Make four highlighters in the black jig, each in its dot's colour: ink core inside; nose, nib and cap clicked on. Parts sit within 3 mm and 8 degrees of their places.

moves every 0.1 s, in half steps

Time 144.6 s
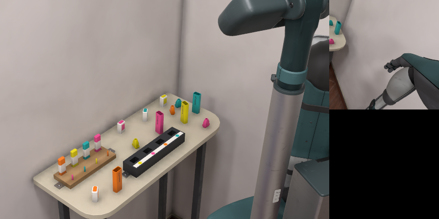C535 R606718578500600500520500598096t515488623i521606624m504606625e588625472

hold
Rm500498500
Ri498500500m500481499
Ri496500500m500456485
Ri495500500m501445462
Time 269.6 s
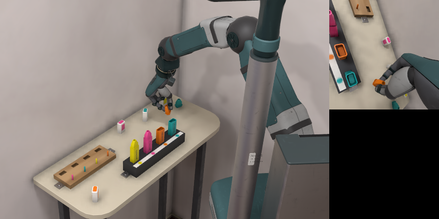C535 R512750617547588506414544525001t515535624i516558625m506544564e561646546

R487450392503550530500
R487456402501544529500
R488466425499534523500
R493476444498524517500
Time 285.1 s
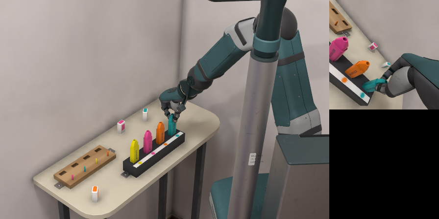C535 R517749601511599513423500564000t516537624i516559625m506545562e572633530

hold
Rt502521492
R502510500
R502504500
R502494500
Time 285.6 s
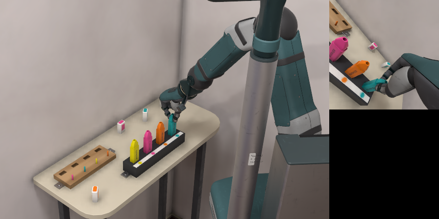C535 R517749601511599513423501564000t516537625i516559625m506545562e573633530

R500486500
R500480500
R500482500
R500490500
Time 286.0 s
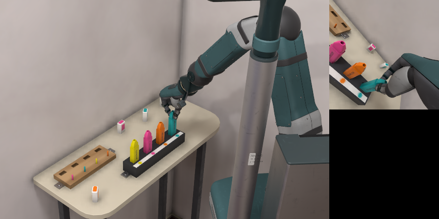C535 R517745601512599513423501564000t516537625i516558625m506545562e574632528

hold
hold
R500508500
R502518500t501519493i503482493
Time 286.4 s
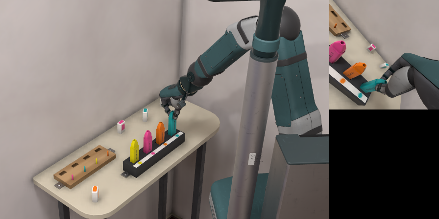C535 R517746601512599513423501564000t516537625i516558625m506545562e574632528

R502518500t501517494i503484494
R500512500t501513496i502488496
R500506500t501504499i501496499
Rt500499500i500501500
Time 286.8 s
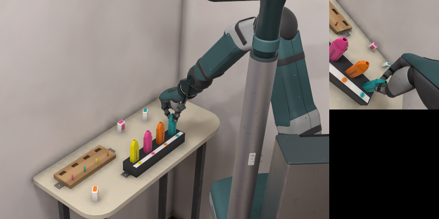C535 R517749601512599513423501564001t515536625i516559626m506545562e573633530

Rt500497500i499503500
Rt500495500i499505500
Rt500490499i499509499m500499505
Rt500492500i500507500m500498507
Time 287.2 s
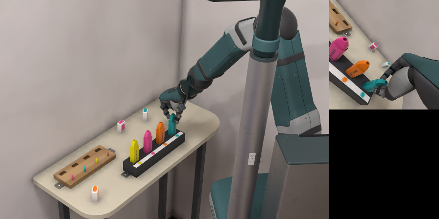C535 R517749601512599512423501564012t515529624i515566625m506545565e573633530

Rt500496500i500502500m500497506
Rm500500505
Rm500500505
R500498500m500501504
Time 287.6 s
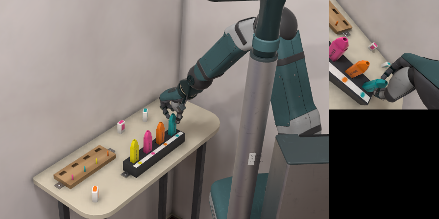C535 R517749601512599512423501564014t515527625i515567625m506543571e573633530

R500492500
R500482500m500500501
R493460496502496500500m500500501
R480442486502492500500t500501500i500498500
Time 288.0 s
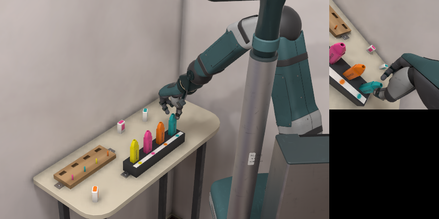C535 R517744601512598513423501563013t515527625i515567625m506543574e574631527

R453442468503482497500t500506499i500496499
R429456453505474497500t500503500i500497500
R412486441507468496500t500505499i500496499
R404514434507464496500t499500500i500499500
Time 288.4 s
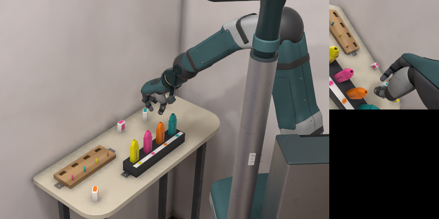C535 R501736591511597520411501546007t515531624i515563625m506543574e574630522

R398530432508464498500t500504499i500497499
R397538430508464498500t500499500i500502500
R399540429508466500500t500503499i500498499
R401540429508466500500t500498501i500501501
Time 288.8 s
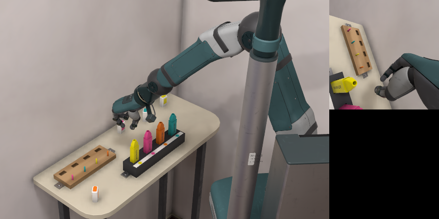C535 R480744578506596528402500521005t515533624i516562624m506543574e563634523

R404538432508468500500
R411536437508472500500
R430536449506478501500t500499500
R450536460504484501500
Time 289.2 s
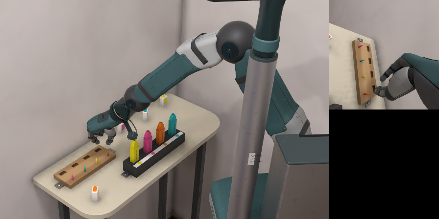C535 R464750568502594534400501504008t515531625i516563626m506543574e551640523

R467540475502490501500
R482542484
R492532492500498502500
R497518497
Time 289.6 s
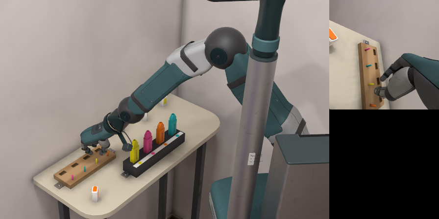C535 R459759564500594535400500499008t515530624i516563626m506543574e545645524

hold
hold
R502500500
hold
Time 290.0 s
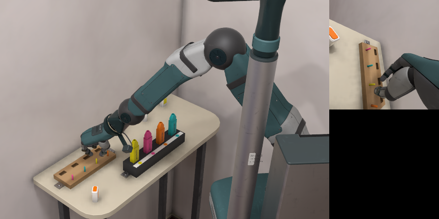C535 R459759564500594535400500499008t515530624i516563626m506543574e544645524

hold
hold
R500506500
R500512500
R498520500
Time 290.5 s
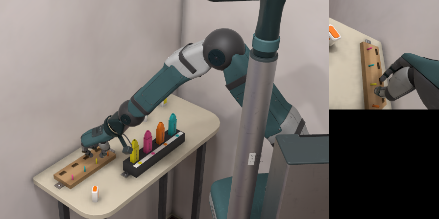C535 R459761564500594535400500499008t515530624i516563626m506543574e543646524

R498526500
R500524500
R502516500
hold
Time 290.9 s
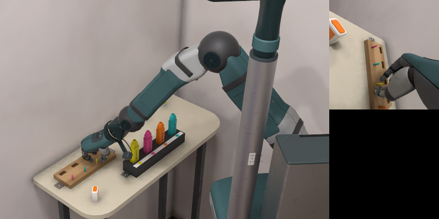C535 R459765564500594535400500499008t515530624i516563626m506543574e541648526

hold
Rt500505500i500495500
hold
Rt500505500i500494500
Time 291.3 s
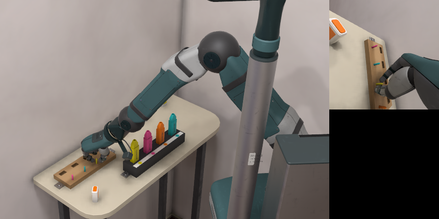C535 R459765564500594535400500499002t515534624i516559626m506543574e541648526

Rt500501500i500498500
Rt501504499i501495499m500500499
Rt500503500i500498500m500500501
Rt500503499i501496499m500500499
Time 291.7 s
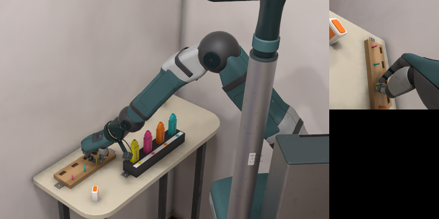C535 R459765564500594535400500499000t515537624i516556626m506543574e541648526

Rt500502499m500500497
Rt500503499i501496499
R500494500m500500497
R500488500m500500497
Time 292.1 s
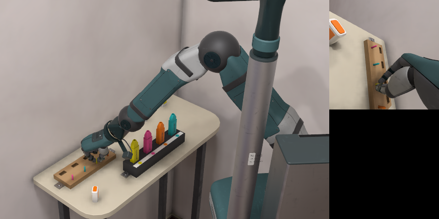C535 R459765564500594535400500499000t515538624i517554625m506543570e541648526

R500482500i500497499
R500478502
R500480502
R500484500
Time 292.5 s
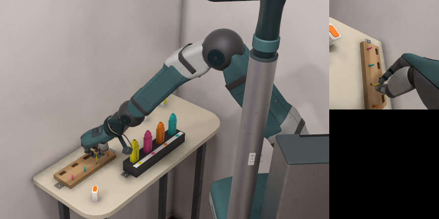C535 R459760565500594535400500499000t515538624i516554625m506544569e543646525

hold
hold
hold
R502488501
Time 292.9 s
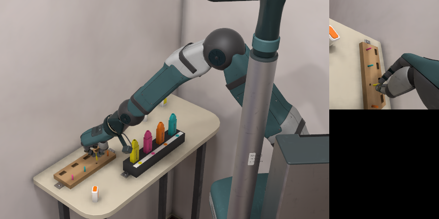C535 R459760564500594535400500499000t515538624i516554625m506544569e544646524

R508476500
R527462500500502502500
R548450501500506502500
R570436502499508504500
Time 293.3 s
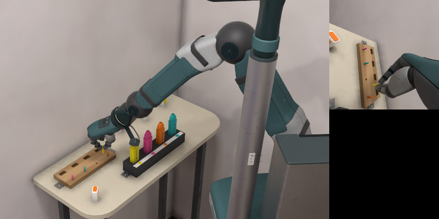C535 R466751564499593536400498502000t515538624i516554625m506544569e550640522

R587428502501510504500
R587430502501510504500
R579438502501510504500
R563452504500508502500
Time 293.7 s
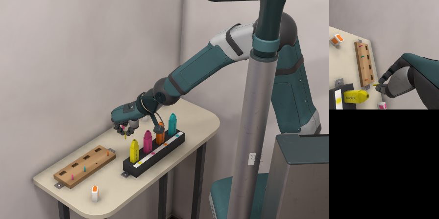C535 R484737564498593536401494509000t515538624i516554625m506544569e569630515

R546466504500506502500
R528480504500504500500
R513490503
hold
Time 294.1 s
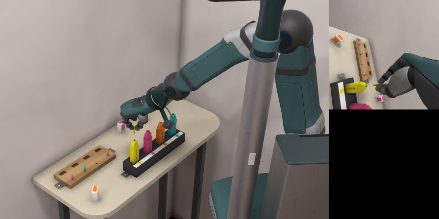C535 R489733564498593537401494511000t515538624i516554625m506544569e577627511

hold
R500500502
hold
R502502500498502500500
R505506495497504503500
R508512492495506505500t501503499
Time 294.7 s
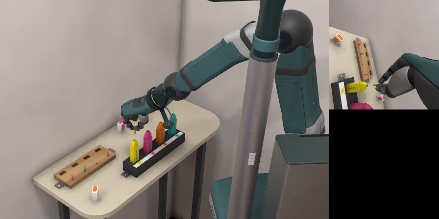C535 R489733564498593536401493512000t515538624i516554625m506544569e577627511

R506516492
R503518495
R500516500
R497512505
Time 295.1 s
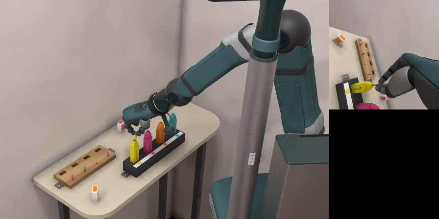C535 R490737563497594534401492514000t516538624i516554625m506544569e575628512

R496508507500502500500
R496508507
R496508507
R496506507
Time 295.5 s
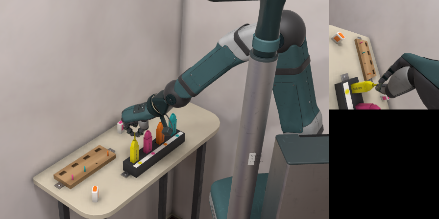C535 R489739564498594534401492515000t516538624i516554625m506544569e573628514

R497506503
R500508500
R501512498
R503512497
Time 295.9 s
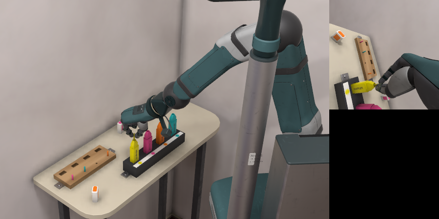C535 R488741565498594534401492515000t516538624i516554625m506544569e572629515

R501510498
hold
R500502500
hold
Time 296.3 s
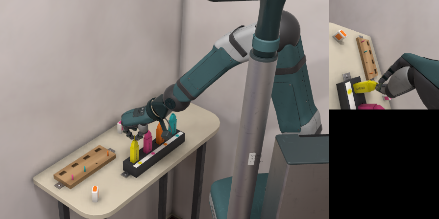C535 R489742565498594534401492515000t516538624i516554625m506544569e571629515

hold
hold
Rt500502500i500499500
Rt500499500i500499500
Rt500498500i500502500
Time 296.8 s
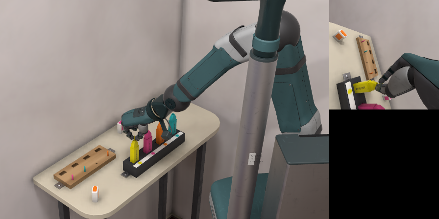C535 R489742565498594534401492515000t515537624i516555626m506543569e571629515

Rt500496500i499504500
Rt500492500i499509500m500500502
Rt500494500i499508500
Rm500499503
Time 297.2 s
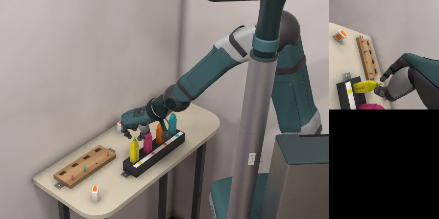C535 R489742565498594534401492515007t515531624i515562625m506543570e571629515

Rm500500502
R500494502498502500500m500500502
R499484502493506497500m500500502
R495480505484514493500m500500502
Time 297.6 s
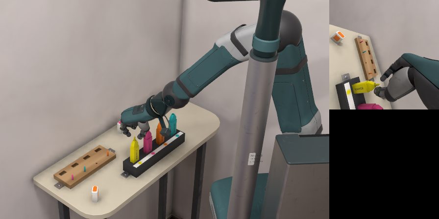C535 R489740565499595532402493517009t515530624i515564625m507543573e572629515

R490482511473524488500
R485488514463532484500
R479494515459538481500
R481500515462540480500
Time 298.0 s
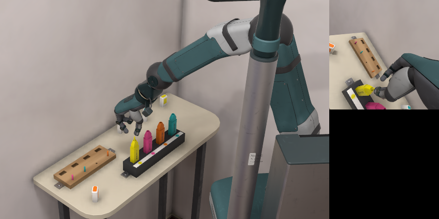C535 R485738566515599502410513541009t515530624i515564625m507543574e568631518

R487504513469534483500
R494506510481524488500
R497508505490512494500
R500512502
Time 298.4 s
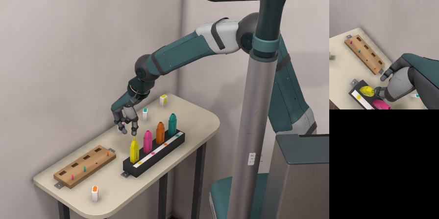C535 R484740567522597486418526552009t515530624i515564625m507543574e562634522

R500514500500502500500
R500514500
R500516500500500500500
R500520500
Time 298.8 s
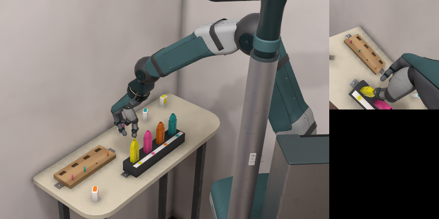C535 R484741568522597486419526552011t515528624i515564625m507543574e560635523

R500520500
R502520500
Rt501504500
Rt502505500
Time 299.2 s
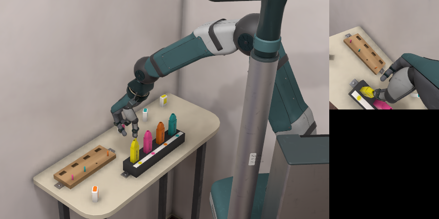C535 R484741568522597486419526552013t514525624i515564625m507543574e560635523

Rt502506500
Rt502508500
Rt503509500
Rt503509499
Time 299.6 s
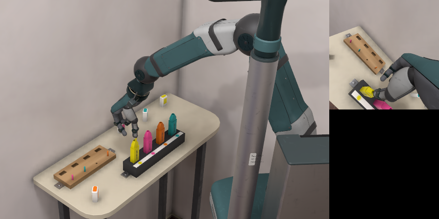C535 R484741568522596486419526552013t514526625i515564625m507543574e560635523

R501514498t503510499
R501502498
R501492496t503509499
R500484498502498501500
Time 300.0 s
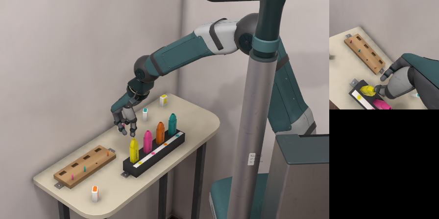C535 R484740568522596486419526552004t517535624i515564625m507543574e561635523

R488490503507488504500t501503499i500499500
R473512506518474508500t499497500
R457538510527460512500t498494500
R448554514537452516500
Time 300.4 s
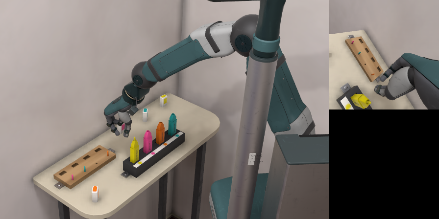C535 R477744570517598505408514536006t516532624i515563625m507543574e558636523

R448558514541452515500
R455554511538458512500
R467546508529468510500
R479540505520480506500
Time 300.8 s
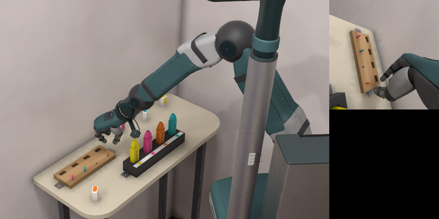C535 R468755574505595532401502511008t515530624i515563625m507543574e550641526

R488532503511490504500
R494522499505496503500
R498514499
hold
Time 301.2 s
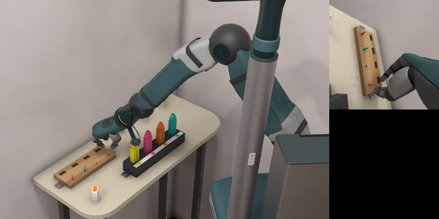C535 R467759574503594535400500508008t515530624i515563625m507543574e547644528

hold
hold
R500506500
R500514500
R500522500
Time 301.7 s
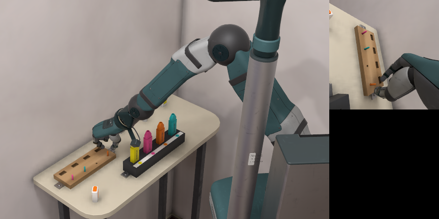C535 R467760574503594535400500508008t515530624i515563625m507543574e546645528

R500524500
R500522500
R500516500
hold
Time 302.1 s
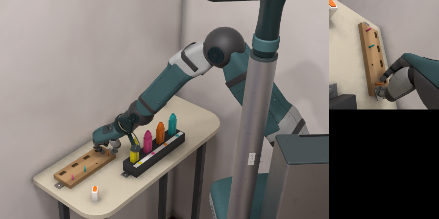C535 R467765574503594535400500508008t515530624i515563625m507543574e544647529

R502502500
Rt500504500i501495500
hold
Rt500504500i500495500
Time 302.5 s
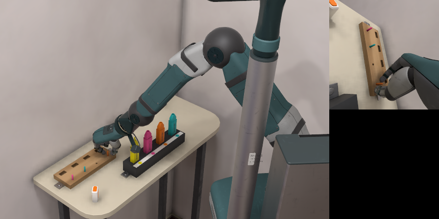C535 R467765574503594535400500508004t515533624i516560626m507543574e544647530

Rt500503500i500496500
Rt500503500
Rt500499500
Rt500503499i501495498m500500499
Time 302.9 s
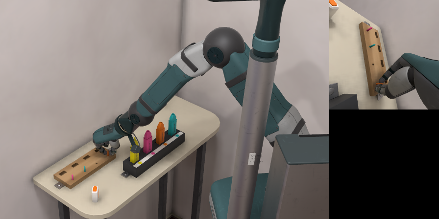C535 R467765574503594535400500508000t515536624i516556626m507543574e544647530

Rt500502500i500499500m499500500
Rt500503499i500497499m500500499
Rm500500498
R500498500i501496499m500500497
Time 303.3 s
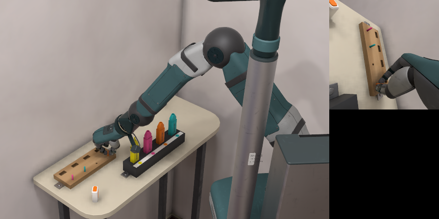C535 R467765574503594535400500508000t515537624i516554625m506543573e544647530

R500494500t500502500m500500497
R500488500m500500497
R500482500
R500478500
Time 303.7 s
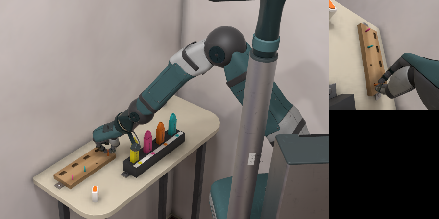C535 R467763574503594535400500508000t515537624i517554625m506543569e545646529

R500480500t500503499
R502486500i500497499
R502492500
hold
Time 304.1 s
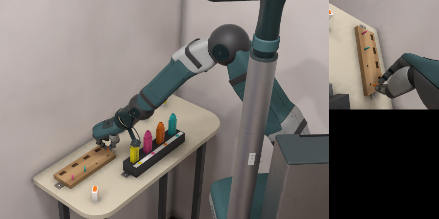C535 R467760574503594535400500508000t515537624i516554625m506543569e547645528

hold
hold
R500490502
R507478503
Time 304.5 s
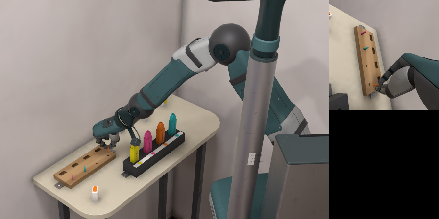C535 R467759575503594535400500508000t515537624i516554625m506543569e547644528

R525466509500504500500
R547458518500508500500
R570450529500514502500
R588446535500518502500
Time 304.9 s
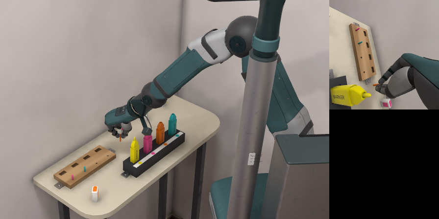C535 R479749578504594535401499515000t515537624i516554625m506543569e556638526

R597444539500520500500
R600444540500520500500
R593448538500520500500
R582454534500518500500
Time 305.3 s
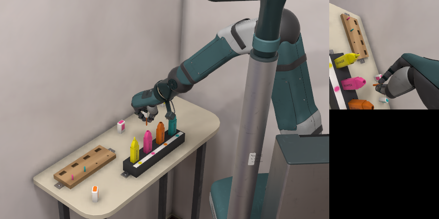C535 R498738585508594534404497529000t515537624i516554625m506543569e572630520

R565464530500514500500
R549474523500510500500
R528484516500506500500
R514494509500504500500
